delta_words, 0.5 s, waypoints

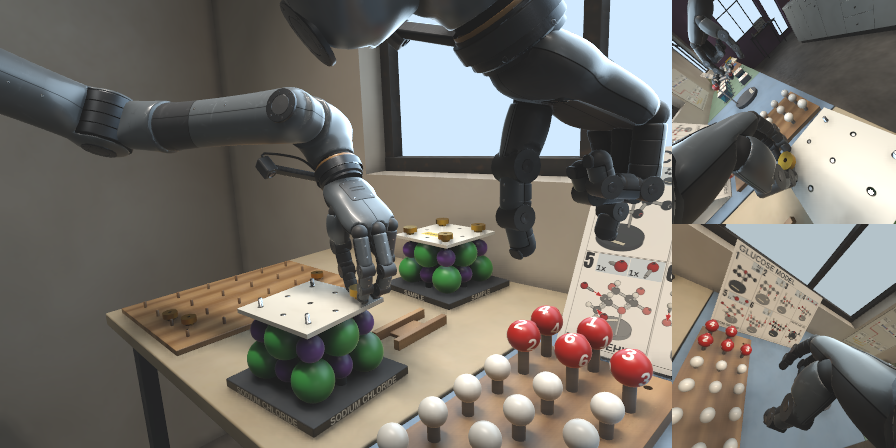R 162 86 333, 0 100 0, 97 0 22, 40, tips 17 8 124, 27 84 125, 6 44 75, -13 40 67. L 14 201 580, 0 100 1, -49 -1 87, 24, tips 17 -28 123, 26 -69 125, 6 -67 124, -14 -42 56. Base. Camera 329, -2 20 98, 100 8 0

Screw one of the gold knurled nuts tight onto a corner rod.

R left 1 up 1 tipaway 0 close 1t500500500i500500500m500500500r500500500 L near 4 ccw 60 open 1t500501500i500500500m500499500r500501504 B500500500
